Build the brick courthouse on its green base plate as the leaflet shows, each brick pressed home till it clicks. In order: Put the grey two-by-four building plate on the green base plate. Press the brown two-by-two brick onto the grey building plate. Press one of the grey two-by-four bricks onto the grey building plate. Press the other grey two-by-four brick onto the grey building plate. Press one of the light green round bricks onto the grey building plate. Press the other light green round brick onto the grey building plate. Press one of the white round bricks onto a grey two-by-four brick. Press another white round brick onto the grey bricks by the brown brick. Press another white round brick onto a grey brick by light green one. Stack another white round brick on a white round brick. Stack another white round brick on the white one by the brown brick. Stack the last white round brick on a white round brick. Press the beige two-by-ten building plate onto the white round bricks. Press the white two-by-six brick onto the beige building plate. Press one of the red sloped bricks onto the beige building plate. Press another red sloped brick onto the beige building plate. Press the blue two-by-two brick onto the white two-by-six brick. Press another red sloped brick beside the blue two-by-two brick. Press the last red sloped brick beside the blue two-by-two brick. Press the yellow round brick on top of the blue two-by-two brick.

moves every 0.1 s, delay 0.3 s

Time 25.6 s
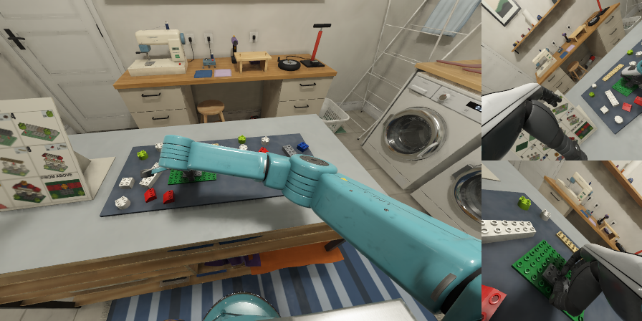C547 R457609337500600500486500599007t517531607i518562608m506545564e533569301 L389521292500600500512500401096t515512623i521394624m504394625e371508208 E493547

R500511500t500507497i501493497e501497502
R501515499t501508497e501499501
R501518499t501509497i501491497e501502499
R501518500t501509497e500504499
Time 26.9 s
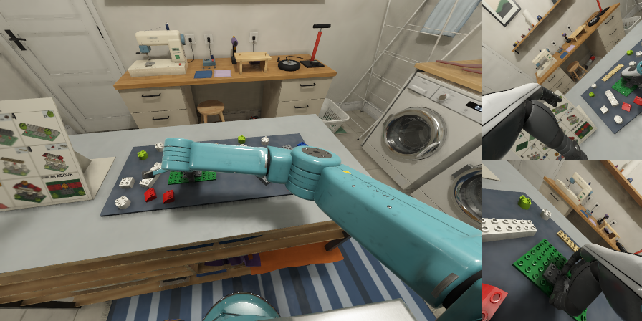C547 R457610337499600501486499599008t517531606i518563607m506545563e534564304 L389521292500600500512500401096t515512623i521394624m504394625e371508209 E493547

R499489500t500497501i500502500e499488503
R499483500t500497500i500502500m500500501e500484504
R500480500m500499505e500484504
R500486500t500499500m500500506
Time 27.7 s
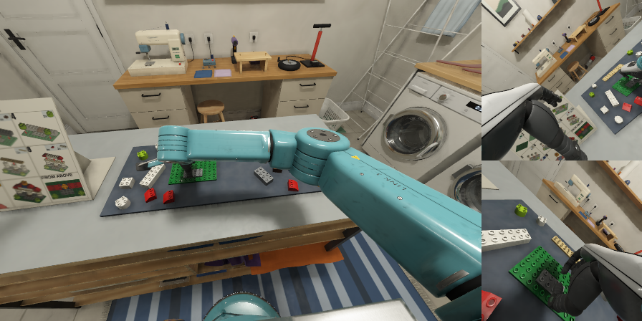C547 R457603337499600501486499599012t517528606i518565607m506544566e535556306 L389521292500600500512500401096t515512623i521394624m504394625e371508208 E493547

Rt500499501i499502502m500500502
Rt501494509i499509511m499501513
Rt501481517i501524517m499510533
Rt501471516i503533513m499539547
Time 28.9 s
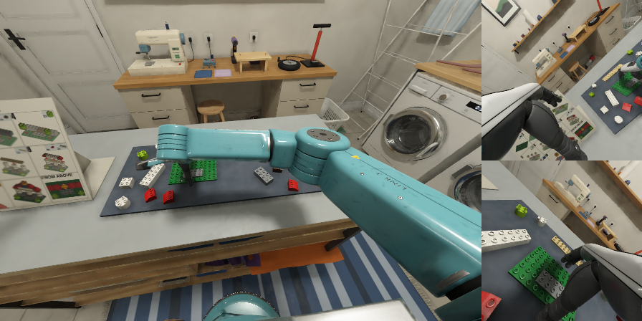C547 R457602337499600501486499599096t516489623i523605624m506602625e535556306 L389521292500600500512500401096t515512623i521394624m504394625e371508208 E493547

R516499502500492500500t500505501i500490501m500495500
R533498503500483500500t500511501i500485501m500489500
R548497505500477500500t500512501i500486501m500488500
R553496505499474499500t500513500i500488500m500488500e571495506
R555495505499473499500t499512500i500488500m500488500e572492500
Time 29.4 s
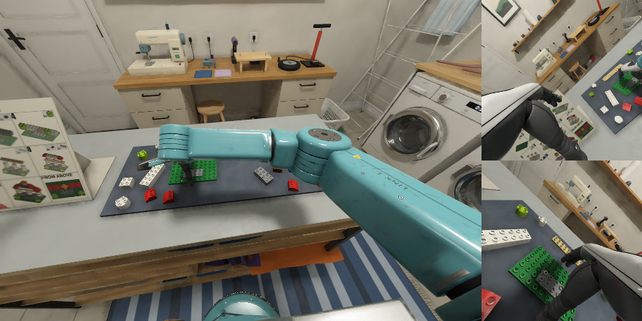C547 R460602337499600501482499598096t516489623i524603625m506605625e539556307 L389521292500600500512500401096t515512623i521394624m504394625e371508208 E493547

R555495505499473500500t499512500i500489500m500488500e569492493
R555496505499472500500t500511500i500495500m500488500e565492487
R555496506499472500500t500504500i500496500m500495500
R555496506500472500500t500503500m500496500
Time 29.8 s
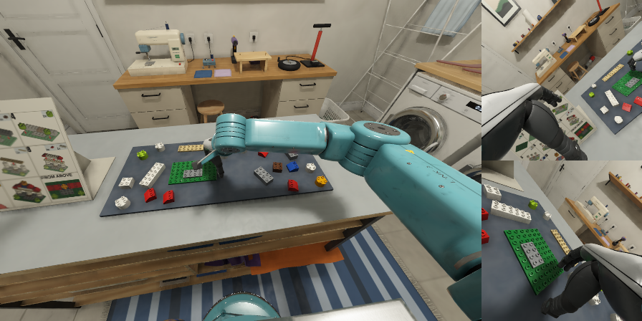C547 R480600339500600501448499586067t515505624i524585625m506589625e567555309 L389521292500600500512500401096t515512623i521394624m504394625e371508208 E493547

R555496506500472500500t500499500i500499500m500499500
R554497506499473499500t500505500i500498500m500497500
R552498506499474499500t500501500i501500500m500499500
R544500505499478500500t500504500i500498500m500498500
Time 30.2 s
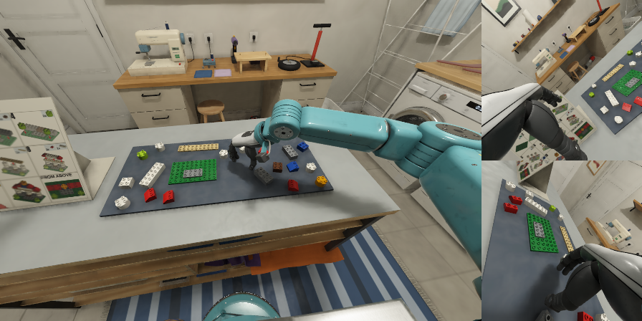C547 R500599341500600500422500563050t515514624i524578625m506580625e592551303 L389521292500600500512500401096t515512623i521394624m504394625e371508208 E493547

R534501503500483500500t500501500i500501500m501500500
R523504502500488500500m501500500
R515505502499492500500i500501500m500501500
R508504501
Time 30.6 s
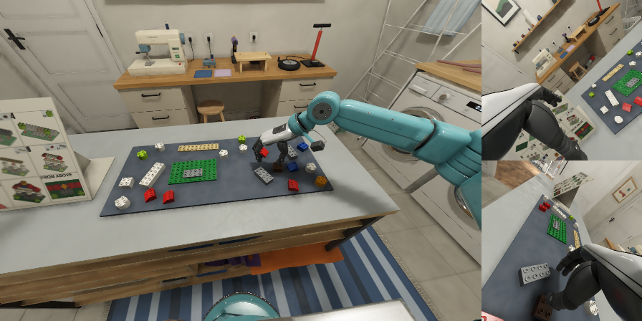C547 R524598343500600500403500526046t515516624i524577625m506577625e604551295 L389521292500600500512500401096t515512623i521394624m504394625e371508208 E493547

Rt500499500
hold
hold
R499507501501500499500
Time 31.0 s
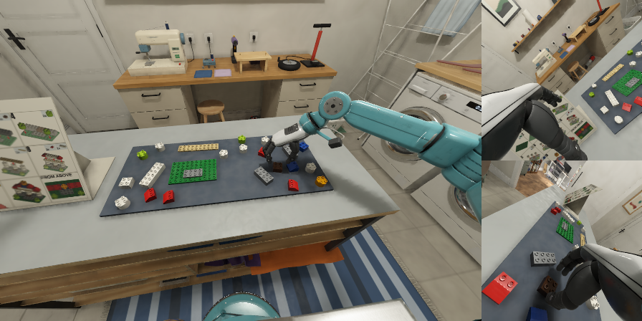C547 R531599344500600500401500513045t515517624i524577625m507578625e606552293 L389521292500600500512500401096t515512623i521394624m504394625e371508208 E493547

R499513500t500503500i500497500m500497500
R500516500i500499500m500498500
R500515500t501510499i500495500m500495499e500503499
R500510500t500504500m500496500
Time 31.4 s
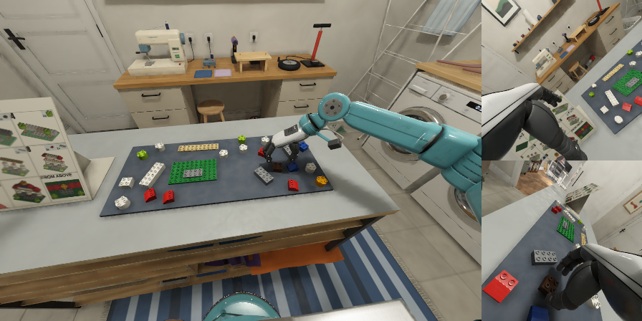C547 R531601344501600500401501513046t515516624i524577625m506578625e606552293 L389521292500600500512500401096t515512623i521394624m504394625e371508208 E493547

R500504500t500504500i500495500m500495500
R500501500t499503500i500495500m500496500
Ri500495500m500495500
Rt500504500i500495500m500495500
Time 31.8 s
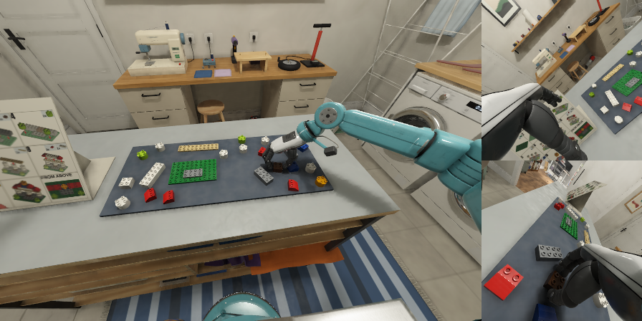C547 R531606344501600500401501514034t516523624i524572625m506573625e605554293 L389521292500600500512500401096t515512623i521394624m504394625e371508208 E493547

Rt500499500i500499500m500498500
Rt501509498i499495499m500497499
R500495500t502519495i499491498m500493497
R499486500t503527491i498488496m499489495
R491477500500499500500t502525492
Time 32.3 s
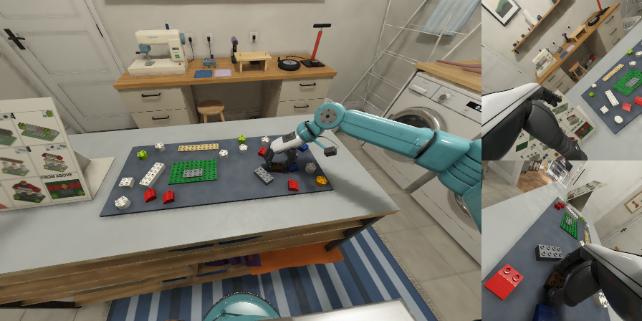C547 R531606344501600500401501514029t515524625i524568626m506568626e605554293 L389521292500600500512500401096t515512623i521394624m504394625e371508208 E493547

R479473500500498500500t502525492i498486496m499488496
R464475500500496500500i499486496
R452483501500495500500
R444490501500495500500e461495523
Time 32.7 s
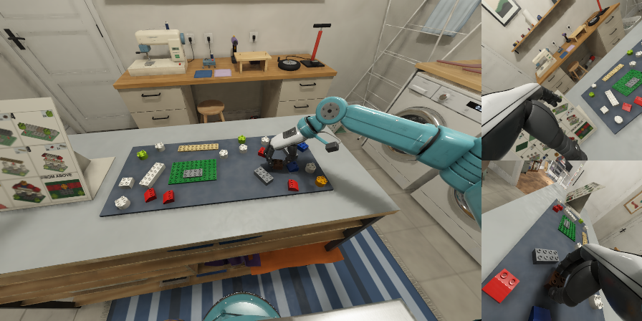C547 R530601344501600500401501513026t515527624i523567625m506567625e605552294 L389521292500600500512500401096t515512623i521394624m504394625e371508208 E493547

R442495500500495501500e457495522
R442499500500495501500
R443501500500495500500
R443503500501495500500
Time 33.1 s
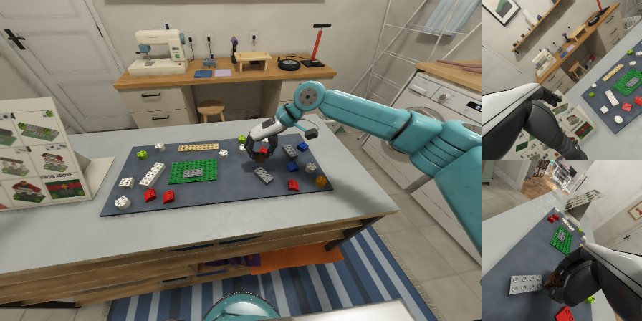C547 R511593344501600500400501507026t515526624i524567625m506567625e592550303 L389521292500600500512500401096t515512623i521394624m504394625e371508208 E493547

R442504500501495501500
R442506500500495501500
R444508501500495500500e441499500
R450510501501496500500e445499496
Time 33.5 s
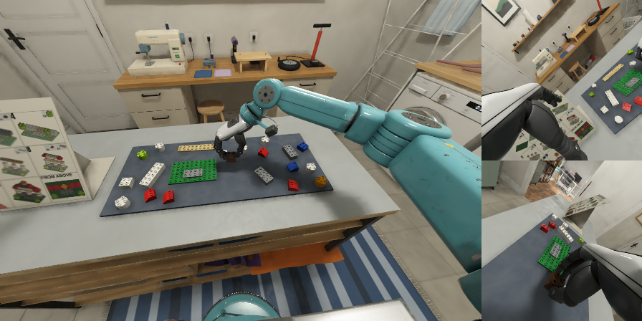C547 R490593344501600500400501500026t515526624i524567625m506567625e571549310 L389521292500600500512500401096t515512623i521394624m504394625e371508208 E493547

R459511500501497501500e454500493
R472512500501498501500e467499493
R485513501e480500495
R494511502e491502497
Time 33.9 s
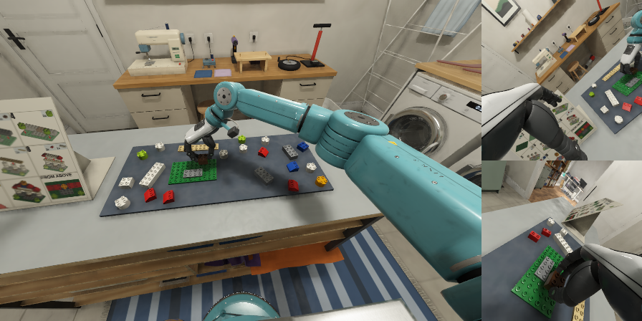C547 R467596344501600499400500493026t515526624i524567625m506567625e547550310 L389521292500600500512500401096t515512623i521394624m504394625e371508208 E493547

R498506501e497502499
hold
hold
hold
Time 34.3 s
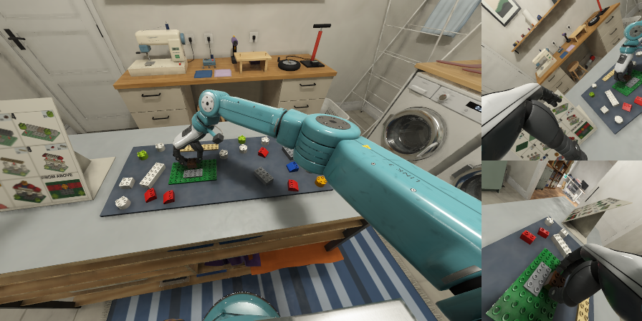C547 R456602344500600500400500490026t515526624i524567625m506567625e537550308 L389521292500600500512500401096t515512623i521394624m504394625e371508208 E493547

R500500500500499500500
hold
R500502500
R501505502
R501506502
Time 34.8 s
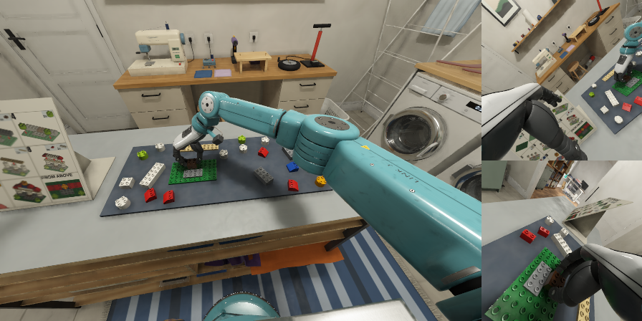C547 R456602345500600500401500490026t515526624i524567625m506567625e536550307 L389521292500600500512500401096t515512623i521394624m504394625e371508208 E493547

R500504500
R499502499501500500500
R501501499
R501501500
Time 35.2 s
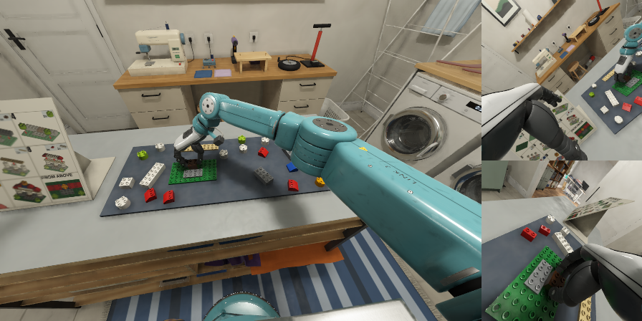C547 R456604345500600500401500489026t515526624i524567625m506567625e536551307 L389521292500600500512500401096t515512623i521394624m504394625e371508208 E493547

R500501502
R500502501
hold
R500506500
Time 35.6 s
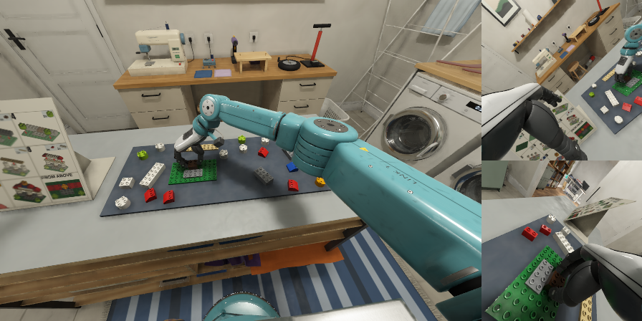C547 R456604345500600501401500489026t515526624i524567625m506567625e537551307 L389521292500600500512500401096t515512623i521394624m504394625e371508208 E493547

R501511500
R501513500
R501511501
hold
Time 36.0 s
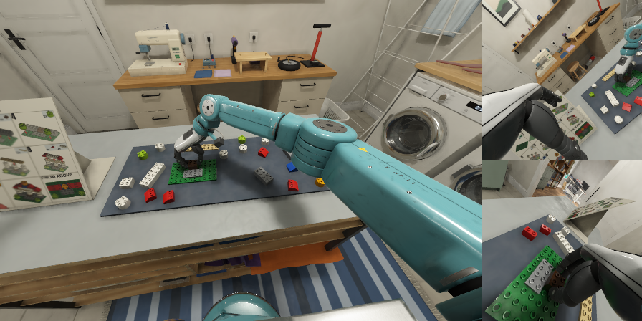C547 R456605345500600501401500489026t515526624i524567625m506567625e536552307 L389521292500600500512500401096t515512623i521394624m504394625e371508209 E493547

hold
R501506500
R500502500500499500500t502520494i499490497m500491497
R500502500t501507498i500497499m500497499
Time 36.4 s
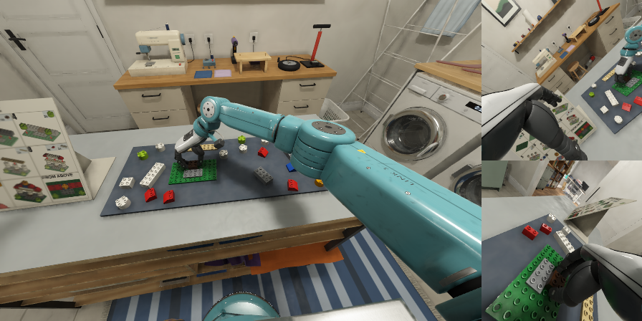C547 R456606345499600501401499489025t515526624i524567625m506567625e536553307 L389521292500600500512500401096t515512623i521394624m504394625e371508209 E493547

R500501500t500499500i500501500m500501500
Rt500499500i500501500
R500499500t500498500i500502500m500502500
R501491500t500498500i500502500m500502500
R503482501t500498500i500503500m500503500
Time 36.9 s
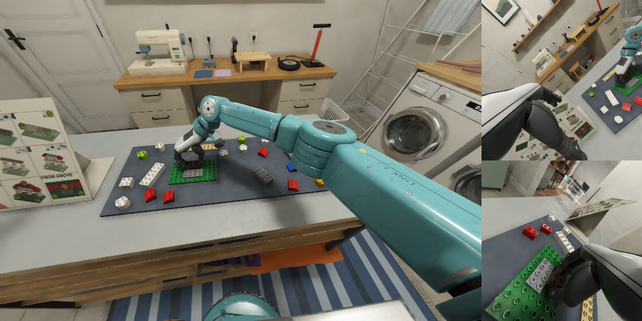C547 R456605345499600501401499488029t515524624i524568625m506568625e536552307 L389521292500600500512500401096t515512623i521394624m504394625e371508208 E493547

R512476502500499500500t500493500i500507500m500507500
R523475504500498500500i500507500
R537480508500498500500m500505500e536491508
R547487510499497500500e540493507
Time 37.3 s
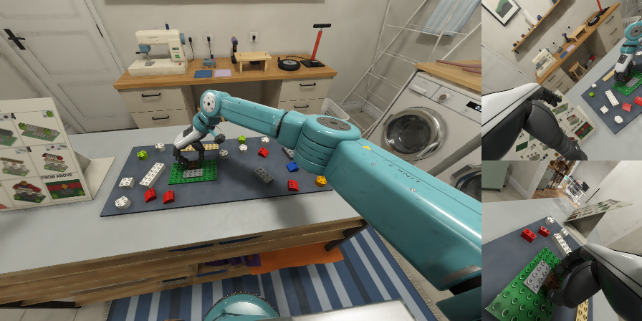C547 R457602345499600501401499489033t515522624i524570625m506570625e537551308 L389521292500600500512500401096t515512623i521394624m504394625e371508208 E493547

R552494511499496500500e540498504
R552497511499495500500e538501501
R552500511499496499500e535502499
R552502511499496499500e533501497
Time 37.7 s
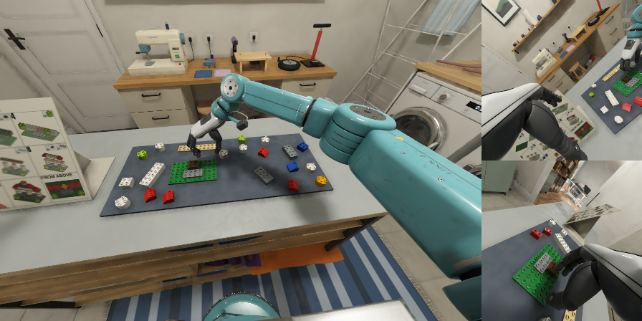C547 R473593348499600501401499485046t515516624i524577625m506577625e551547311 L389521292500600500512500401096t515512623i521394624m504394625e371508208 E493547

R553503511500496500500
R553504511500496500500
R552504511499496499500
R551504512499496499500
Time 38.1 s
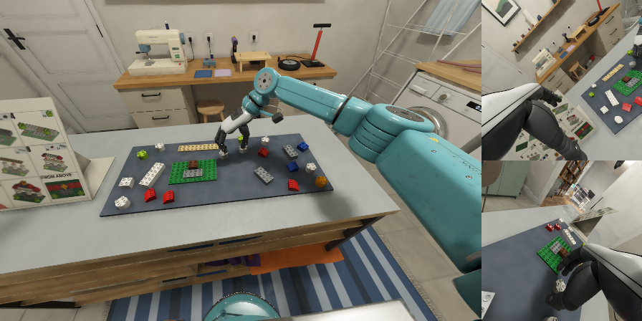C547 R495593353499600501402499479046t515516624i524577625m506577625e566547311 L389521292500600500512500401096t515512623i521394624m504394625e371508208 E493547

R552506511499496499500
R552506511500496499500
R551506511500496499500e512497497
R547506510500497500500e509496498
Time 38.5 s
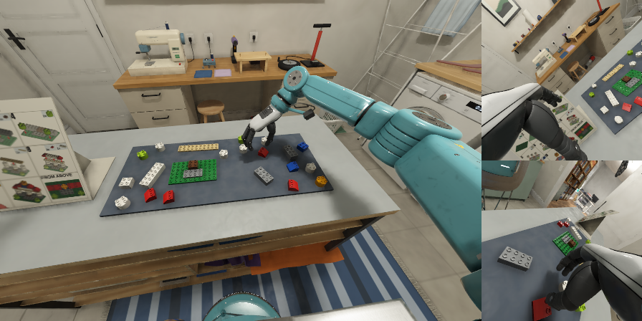C547 R517594358499600500404499473046t515516624i524577625m506577625e577549308 L389521292500600500512500401096t515512623i521394624m504394625e371508208 E493547

R540506508500498500500
R530507506500498499500
R521507505500498499500
R513507503
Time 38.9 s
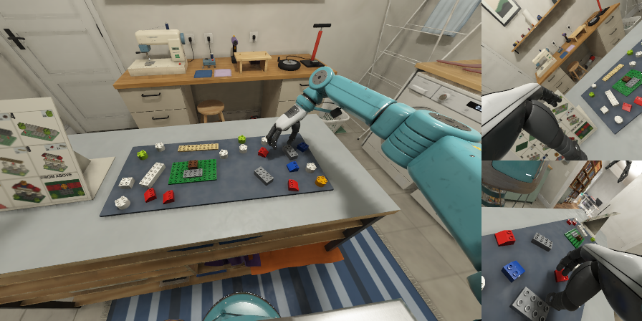C547 R538597362499600500405499468046t515516624i524577625m506577625e583548307 L389521292500600500512500401096t515512623i521394624m504394625e371508208 E493547

R507504501
hold
hold
hold
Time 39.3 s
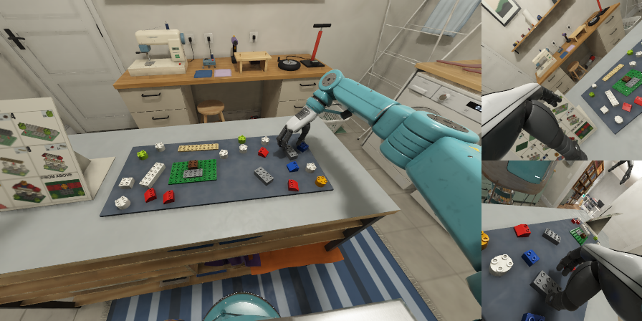C547 R546600363499600500406499466046t515516624i524577625m506577625e582549307 L389521292500600500512500401096t515512623i521394624m504394625e371508208 E493547

R500506500499500499500
R500512499t500503500i500497500m500498500
R499515499t500504500i500499500m500499500
R500514500t501513499i499495500m500495499
R500510500t500504500i500496500m500496500
